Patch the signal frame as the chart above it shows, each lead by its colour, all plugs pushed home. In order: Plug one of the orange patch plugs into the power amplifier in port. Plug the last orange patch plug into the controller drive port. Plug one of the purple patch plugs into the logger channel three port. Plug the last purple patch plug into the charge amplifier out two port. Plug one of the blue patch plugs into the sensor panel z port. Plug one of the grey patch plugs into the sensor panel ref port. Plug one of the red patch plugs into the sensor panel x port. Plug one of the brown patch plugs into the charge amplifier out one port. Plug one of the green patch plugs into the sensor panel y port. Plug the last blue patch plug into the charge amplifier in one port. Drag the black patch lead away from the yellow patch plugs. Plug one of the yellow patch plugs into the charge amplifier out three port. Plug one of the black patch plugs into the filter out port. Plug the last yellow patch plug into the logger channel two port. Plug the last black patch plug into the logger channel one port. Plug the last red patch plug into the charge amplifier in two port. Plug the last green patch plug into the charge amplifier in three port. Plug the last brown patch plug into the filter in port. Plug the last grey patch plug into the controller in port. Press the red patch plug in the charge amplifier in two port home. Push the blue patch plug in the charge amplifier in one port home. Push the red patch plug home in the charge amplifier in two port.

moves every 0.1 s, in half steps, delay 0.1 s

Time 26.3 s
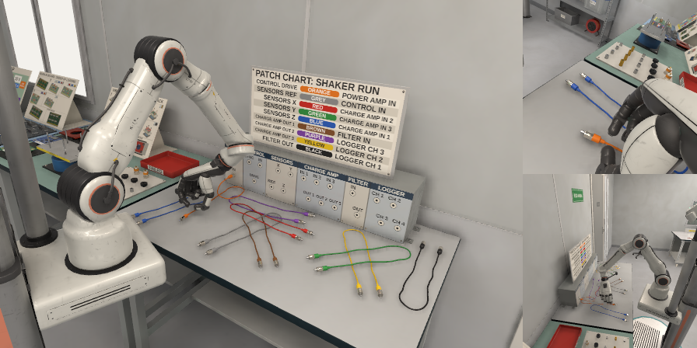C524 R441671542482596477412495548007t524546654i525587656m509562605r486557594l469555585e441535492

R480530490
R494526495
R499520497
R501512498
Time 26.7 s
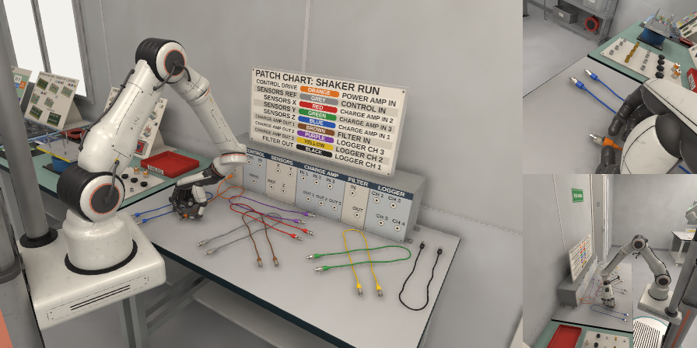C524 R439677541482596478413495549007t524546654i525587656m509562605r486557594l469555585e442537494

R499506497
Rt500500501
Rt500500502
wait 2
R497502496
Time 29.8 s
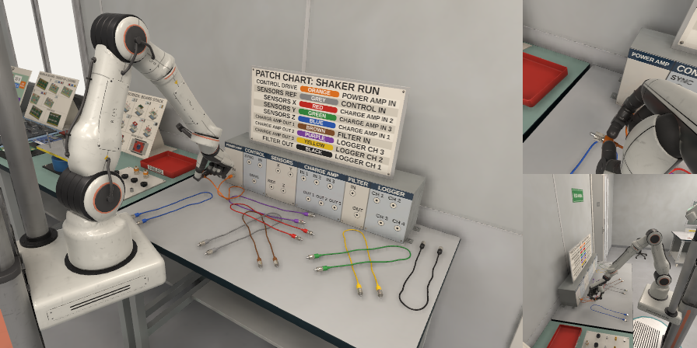C524 R451655581463590522562507578000t525553654i526580656m509564589r485561580l469560572e422522477

R529496501494564504500
R530496497493564501500
R532496494493566501500
R533496492495566502500
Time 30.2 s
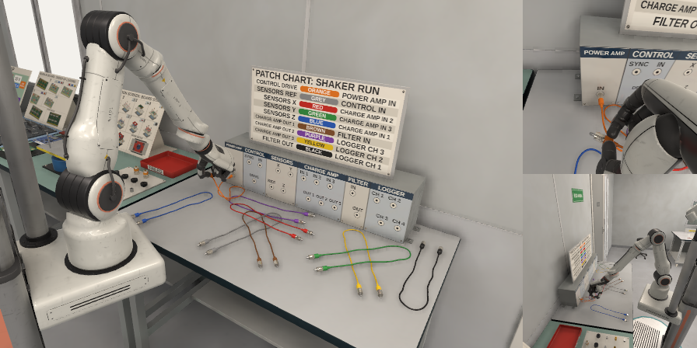C524 R458655581473590534591513538000t525553654i526580656m509564589r485561580l469560572e418521476

R536498491496564500500
R539502488495564497500
R544510488494564495500
R548518488494564490500
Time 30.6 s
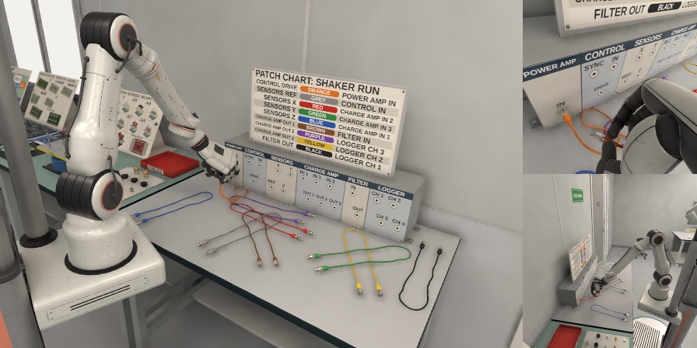C524 R468656579492591540599513490000t525553654i526580656m509564589r485561580l469560572e417523482

R553530488491562487500
R556540485490560484500
R553544488491552482500
R543538490493538483500
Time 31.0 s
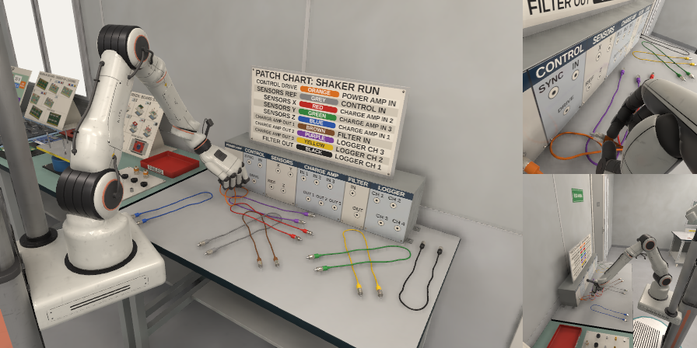C524 R482664577517593532586502449000t525553654i526580656m509564589r485561580l469560572e420532499

R526524493495522488500
hold
Rt502514493i503486493
Rt501510496i502490496m500500499r500501499l500500499
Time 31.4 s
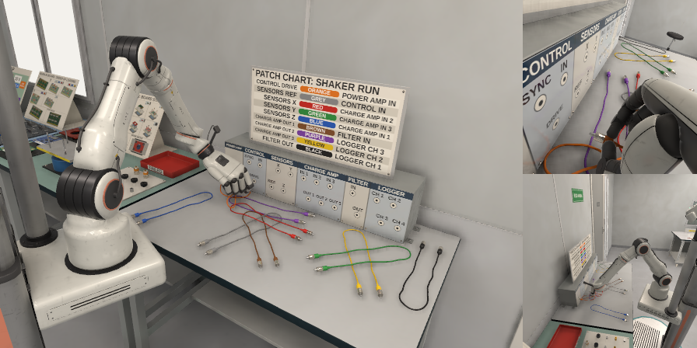C524 R485667576524593528580497440000t525553654i526580656m509564589r485561580l469560572e421536504

Rt501507497i501493497
hold
R499498497501500498500
Rm500500501
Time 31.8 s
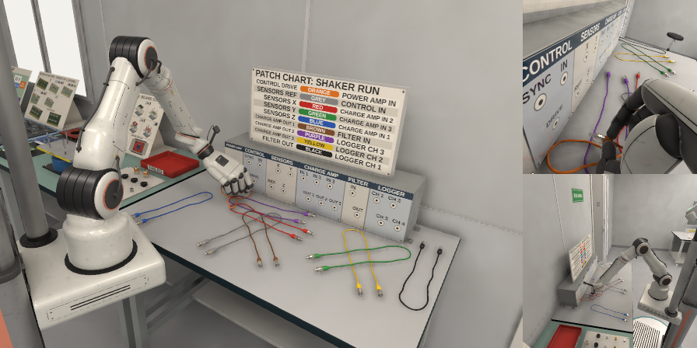C524 R485667576525593528580496441000t525553654i526580656m509564588r486562579l468560571e421536504

R502498501500500500500
R510498516496502504500
R520498532494502508500
R526498542494502508500t501508496l501500501
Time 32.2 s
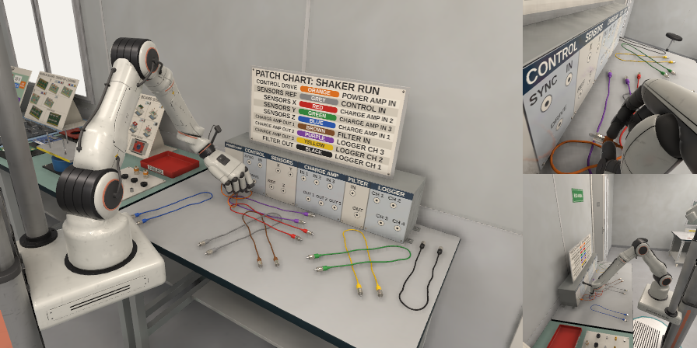C524 R487667580523594525580497440000t525553654i526580656m509564589r486562579l468560571e423539507

R527498540496502504500t501510495i502491495
R520496532499500502500t501512494i502489494
R514496521t502513493i503488493
R510496512t502515492i503486492
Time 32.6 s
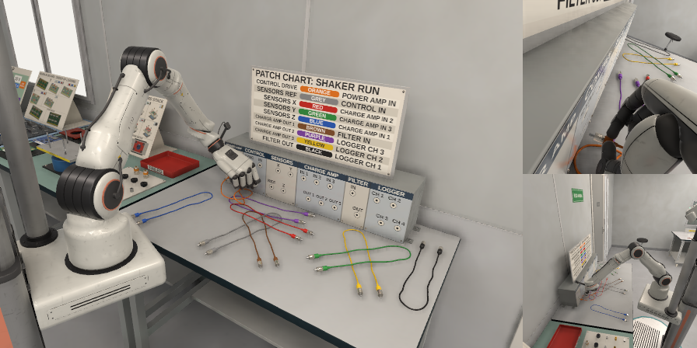C524 R492667587520595523580497439000t525553654i526580656m509564589r486562579l469560572e426543511

R507496508t502511495i502490495m500500499
R504498504t501507497i500494497r500500499l500500499
R503496504
Rt501509496i501492496l501500500
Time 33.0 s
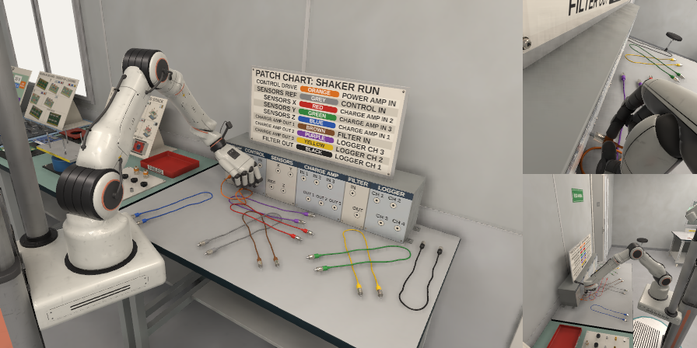C524 R493667588521595523580497439000t525553654i526580656m509564588r486562579l468560571e426544512

Rt502511495i502490495m500500501
Rt502512494i502488494
Rt503514493i503487493
Rt503516492i503485491
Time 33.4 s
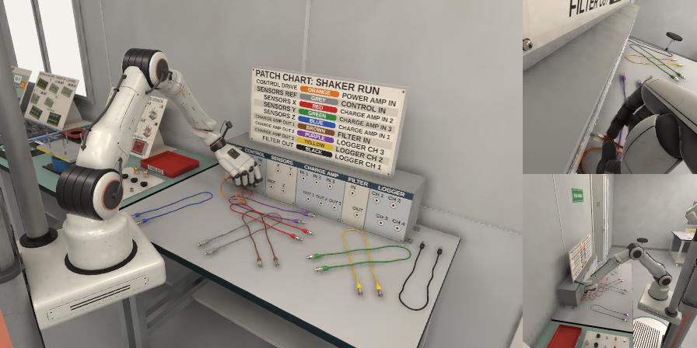C524 R493667588521595523580497439000t524553654i526580656m509564589r486562579l469560572e426544512

R504498502
R504496504t503517492i503484491
Ri503484491
hold
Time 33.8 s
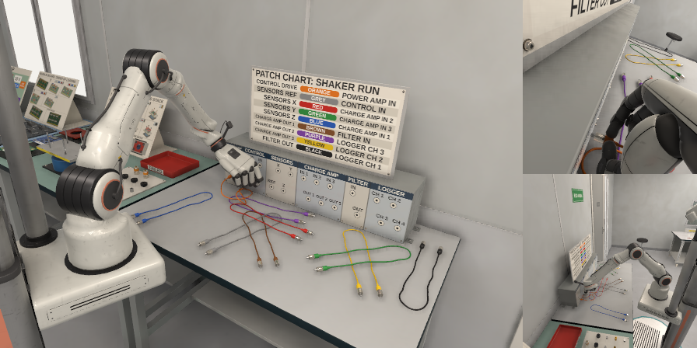C524 R493667589521595523579497439000t524554654i529580657m509564589r486562579l469560572e426545512

hold
hold
R504498502t505519490i504482489
R504496504t505521489i504480488
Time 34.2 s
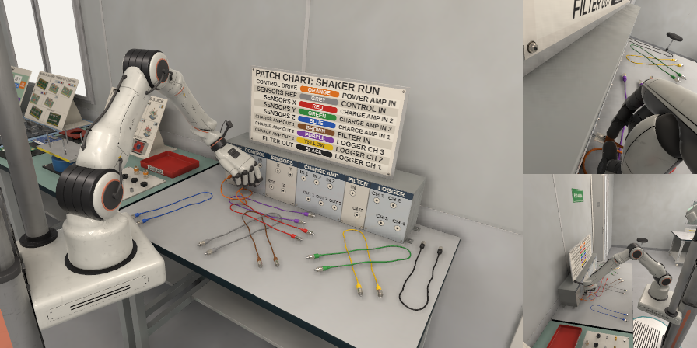C524 R493667589521595523580497440000t523554654i526580656m509564589r486562579l469560572e426545512

R507494508
R508494511
R509496513t506521488
R509496513i503479487
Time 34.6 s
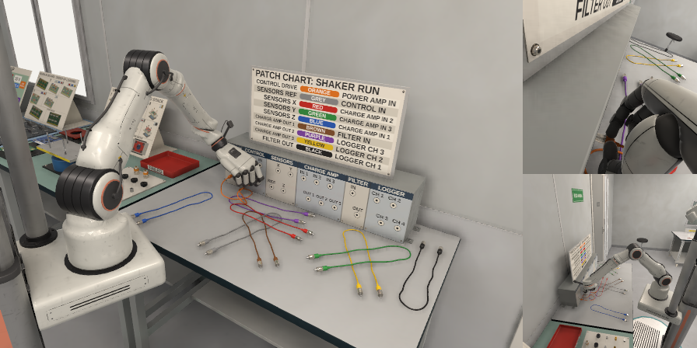C524 R494667590521595523579497439000t522554654i528580657m509564589r486562579l469560572e427546513

R509496513
hold
R505496507
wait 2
R502498501500500500500t504511495i502489494
R498498495t500499500i500499500l500500501
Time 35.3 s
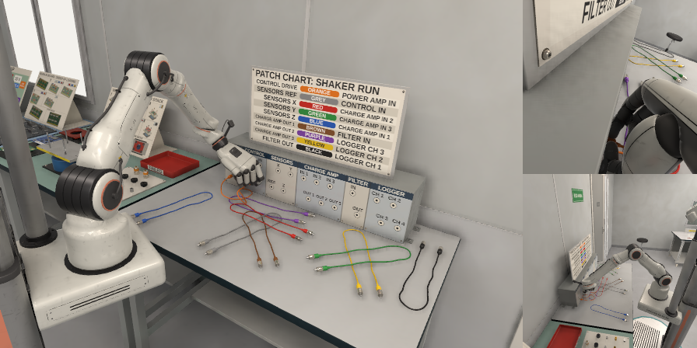C524 R495667591521595523579497439000t521554654i526580657m509564589r486562579l469560572e427546513

R498500495i500501500l500500501
R498500495t500498500i500502500l501500500
Rt500498500i500502500l501500500
Rt500497500i500503500
